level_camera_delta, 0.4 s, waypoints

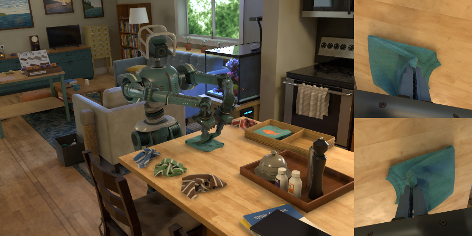R 118 750 1818, -3 95 30, -61 -26 75, 4. L 203 758 1881, -28 95 12, 53 26 -81, 3. Base. Camera 843, -2 33 94, 100 5 0

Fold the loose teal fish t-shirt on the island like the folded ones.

R514546480502500501498 L514546481501500501498 B500500500
